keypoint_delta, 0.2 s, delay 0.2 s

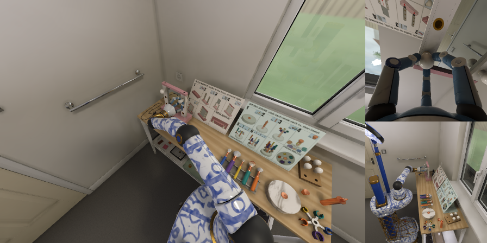R -19 576 667, 63 1 78, -76 -18 62, 28, tips 0 -21 147, 20 11 147, -19 12 147. Base. Head 22 50. Camera 808, 0 77 64, 100 0 0

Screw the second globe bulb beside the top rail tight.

R501500501474520520525480480t500515493i484491491m516488491 B500500500
